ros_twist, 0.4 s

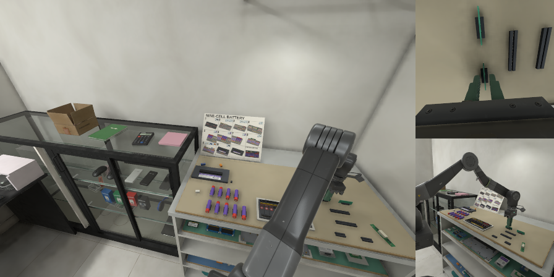R 662 -295 893, -1 0 -100, -98 -18 1, 18. Base. Camera -83 33 1552, 80 33 -50, 38 -93 0

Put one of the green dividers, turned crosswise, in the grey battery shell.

twist: {linear: {x: 0.002, y: 0.000, z: -0.014}, angular: {x: 0.00, y: 0.00, z: 0.00}}
gripper: {position: 0.018}
cmd_vel: {linear: {x: 0.000, y: 0.000}, angular: {z: 0.000}}
